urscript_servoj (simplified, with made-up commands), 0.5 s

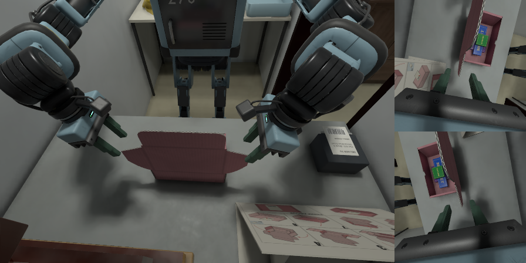R joints 79 26 -58 67 79 -94 -54, 573 -168 1011, -2 31 -95, 100 -1 -3, 44. L joints 80 24 -60 65 81 -92 -55, 575 151 1010, -3 -31 -95, -100 1 3, 44. Torso joints 509. Base. Camera 815 60 1390, -60 -7 -80, -7 100 -4
right: servoj([1.3752, 0.4469, -1.0043, 1.1642, 1.3773, -1.6332, -0.9468])
right: rq_move(154)
left: servoj([1.4034, 0.4176, -1.0550, 1.1327, 1.4087, -1.6059, -0.9519])
left: rq_move(153)
set_torso([0.509])
set_base([0.000, 0.000, 0.0000])

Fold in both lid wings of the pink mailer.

right: servoj([1.3050, 0.4264, -1.0225, 1.1701, 1.3305, -1.5529, -0.9462])
left: servoj([1.3331, 0.3996, -1.0718, 1.1439, 1.3616, -1.5283, -0.9469])
